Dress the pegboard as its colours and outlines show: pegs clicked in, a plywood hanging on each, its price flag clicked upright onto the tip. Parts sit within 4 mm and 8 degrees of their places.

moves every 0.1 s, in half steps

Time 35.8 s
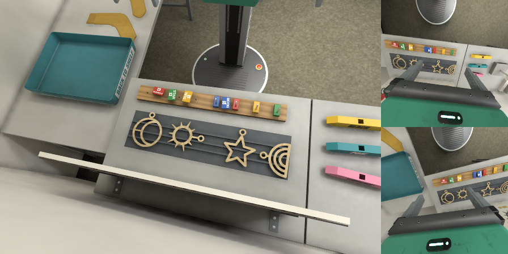C569 R450603381500600501596500473110e391562451 L545593355501600500596499473110e629555392

R500498503 L500498503
B504503501
B513512505
B525523509
B535532513
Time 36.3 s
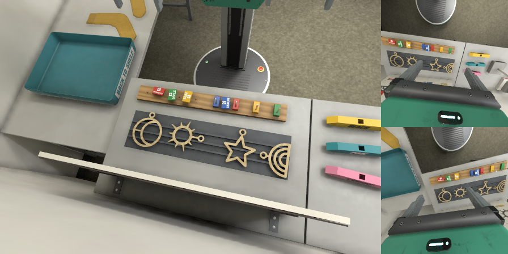C569 R455602372501600500597499474110e394562443 L550592348501600500597499474110e633555386

B539535514
B538534514
L500496508 B531528511
B520519508
hold
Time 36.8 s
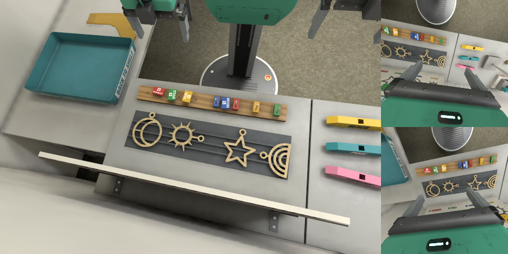C569 R471603348500600501598501478110e406562417 L568594328500600501598500479110e648555371

hold
hold
hold
hold
hold
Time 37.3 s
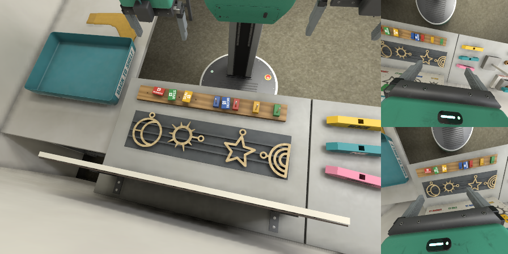C569 R469603349500600501598500478110e406562416 L566593329501600500598499479110e648555370

hold
hold
hold
hold
R500498500500502500460 L500500500500502500460
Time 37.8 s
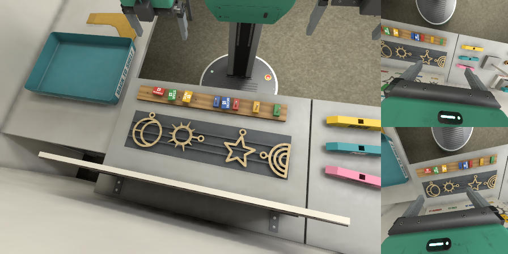C569 R470603349500600501598500478109e407562416 L567593329501600500598499478110e648555370

R500498497502508493460 L496506501500508500460
R497496494503516486465 L488512505500516500460
R493494490507522480500 L478522509500526500500
R492492488509526478500 L470530511500534500465
R493492487510528475500 L461540514500536500500
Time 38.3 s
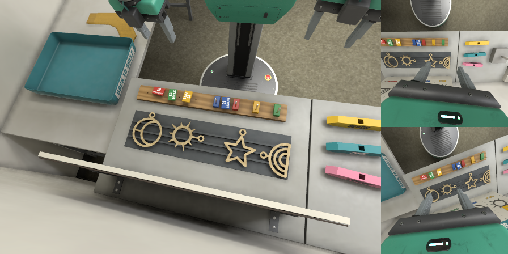C569 R469601346516599505591488461064e404565416 L561599330501600500591499458065e647557367

R496492487510528475500e487516501 L454550515500536500500e474506472
R496492487512528475500e490514498 L448558518500538500500e467506467
R496492487514528477500e489516497 L441564519500540500500e462510462
R498494486514528477500e487518495 L435570518500538503500e454512455
R499494484512528475500e487518498 L433574518500538503500e448514455
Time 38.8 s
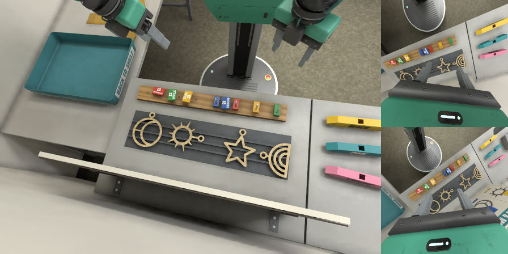C569 R467600342539592509573475436064e400569416 L546616334500600500571500429064e638559358

R501496486514528474500 L433576521500538500500e441516454
R501496486515528475500 L433578521500538500500e434520452
R502496485515528475500 L430582521499538501500e431524452
R504498483514526477500 L431582520500536503500e430526453
R506500483515526475500 L434582520501536501500e426530454
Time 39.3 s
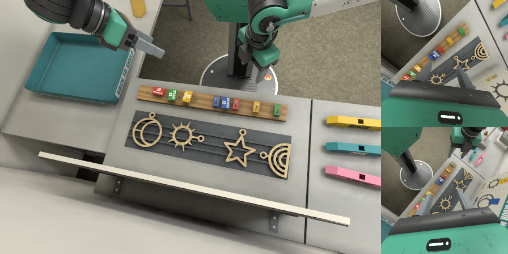C569 R467600337561579508548471417064e397574417 L527638339501600500542500409064e620563346

R509500483514526474500 L434582520500536500500
R508502482514526474500 L435580518499538501500
R508504482514526474500 L438578519499538501500
R512504481514526474500 L444574516500538503500e429542470
R515506481514526474500 L451572515500538503500e435540476
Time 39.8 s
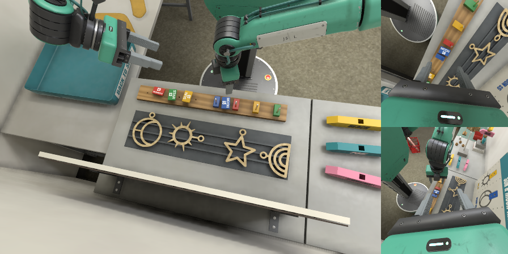C569 R469601332579561500519475405064e392581417 L510659344501600500508500400064e600573336

R514506479514526474500 L458566514499538501500
R515508478512526475500 L465560513499536501500
R515510478512526475500 L473554509500532500500
R515512478512524475500 L484550506500526500500
R512510481509520478500e491518502 L493544504499516501500
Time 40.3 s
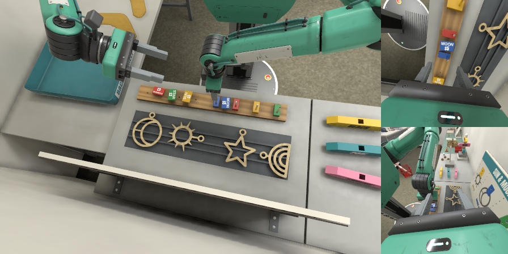C569 R472604325590542487492486401064e389588419 L502675346501600500479500402064e588584331

R511506485506518483500 L499534501
R509502495503510492500 L503518503
R506500500
hold
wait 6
R506496503 L504498502
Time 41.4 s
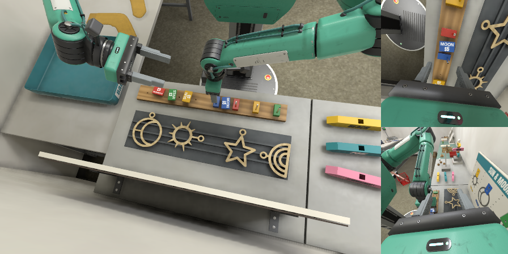C569 R473605324591537482485489402064e388589420 L502679346500600500478500402064e586587330

hold
hold
hold
L503520503e492510497
L503546503e486522494
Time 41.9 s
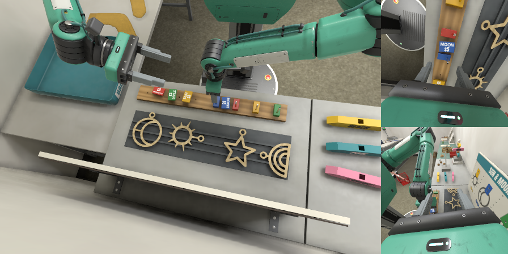C569 R474605324591537482485489402064e388589420 L503680346500600500478500402064e586587330

L503564503e482536489
R504498502 L501566501501500501500e484540488
L501560501e485536489
L504548502
L503536503
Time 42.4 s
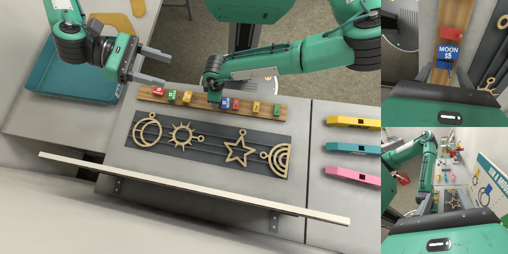C569 R474605324591537482485489402064e388589420 L503696346500600500478500402064e582595327

L501530501
L501518501500500500500
hold
R503498503
L503498500500500500460
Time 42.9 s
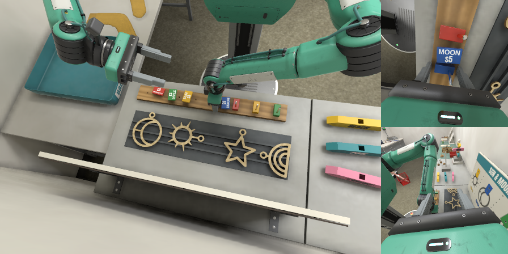C569 R474605324591537482485489402064e388589420 L503701347500600500478500403064e581598327

L503498500500500500460
L501498501500500500460
L503498503500500500490
L503498503500500500490
L501498501500500500490
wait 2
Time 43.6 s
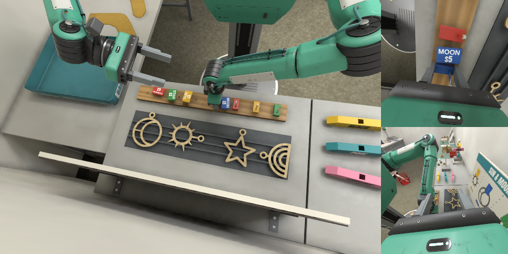C569 R474605324591537482485489402064e388589420 L503701346500600501478501403047e581599327

hold
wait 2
R506502495502508493500 L503474500499500501500
R509508486506514486500 L503450497494500503500e511464509
R511512479509522481500 L502442485481500503500
R511514476511526476500 L501448475470500506500
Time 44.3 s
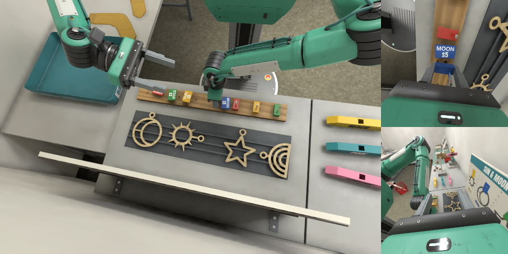C569 R475607320592528473473496404064e387592420 L503691344498600492478491403047e582592329

R511518474511528474500 L500450465463500507500
R510518472512528475500 L501450456461500508500
R507518469511530476500 L501448448460500510500
R506518471512530478500 L502446443460500510500e496448528
R503518470512530478500 L503446438461498508500e496452528
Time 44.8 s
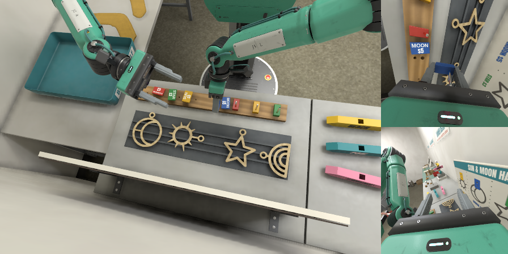C569 R476612312586513451450515415064e384600421 L502678331491590458480457412047e582576336

R498516472514532479500 L501444436461498508500
R494516473514532479500 L502444431459500508500
R491516476515530481500 L502444428459500508500
R487516477515530481500 L502446428461500508500
R485514478516530482500 L502444428461500508500e500486511
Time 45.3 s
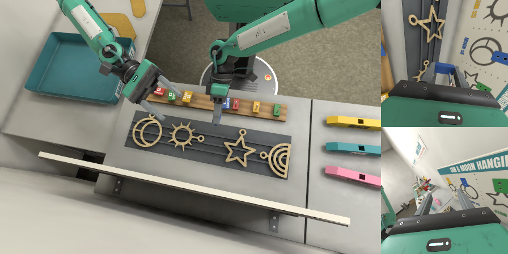C569 R473617305571507429433536436064e382606421 L502664311485568429484427433047e582568341

R482514484516530482500 L502446428460498510500e494490508
R479512486516532482500 L502448428460498510500e493496504
R478516491519530482500 L500452429460500510500e499510493
R478516493519528482500 L502454431461500508500e511530476
R478516496519530482500 L502456434461500508500e513544467
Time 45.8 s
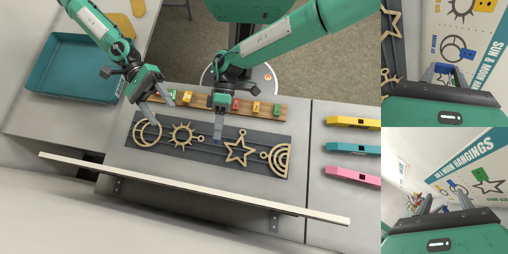C569 R467622301550510414426557464064e381611421 L501651292481538409492407463047e583569341

R479518500521530484500e499512499 L501460436460500510500e516554461
R480520505522528483500 L500464443460500510500e517568457
R480522510522526483500 L500468446463500510500e519574458
R481522515525526483500 L498474448467500508500e510568466
R484524518525526483500 L497480449473500506500e502552476
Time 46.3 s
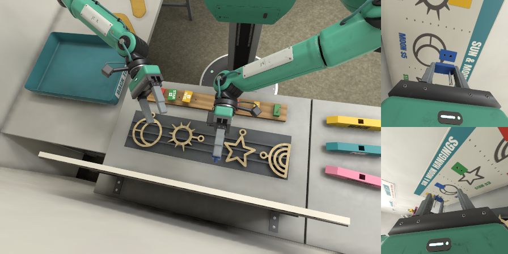C569 R461628303530523407431573496064e381612422 L500643276479505402499400495047e588584331

R486526521526524484500 L495488456484500504500e502544482
R488530525528524483500 L496494463e509542483
R490532528529522484500 L500498479e510530488
R493532531528522486500
R496532534528522486500
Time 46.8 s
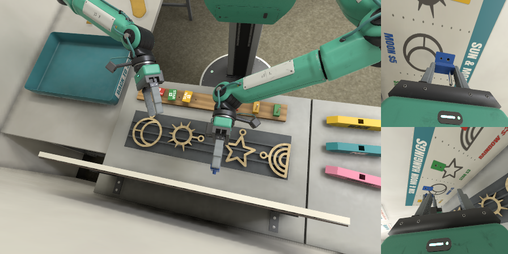C569 R457637310515543411446579529064e381609423 L499642270479500402500400500047e589592328

R497534535529522484500
R500536535530520486500
R501536537532520487500
R503536538532520487500
R505538541532520487500
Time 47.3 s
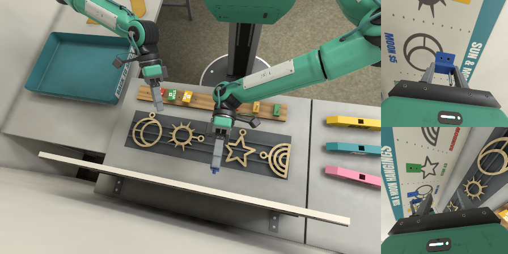C569 R457647320506565424464572559064e382608421 L499642270479500402500400500047e589592328

R507540543532520487500e508488485
R507538543533520489500e509484483
R508538544532520490500
R509538546532520490500
R511538544532520490500
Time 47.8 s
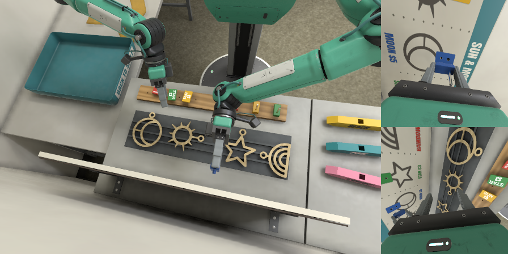C569 R458658331501584446485554583064e384605418 L499642270479501402500400499047e589592328

R511538544534520490500
R512538546534520493500
R512538546534520493500
R512538549534520493500
R513538550533520494500
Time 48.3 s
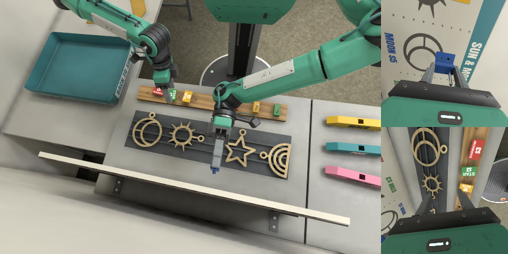C569 R461669344500597474505526597064e385605413 L499642270479501402500400499047e589592328

R513538550534520496500e511498474
R513536547533520497500
R512530540528518498500
R511524533523514498500
R508512520513508499500
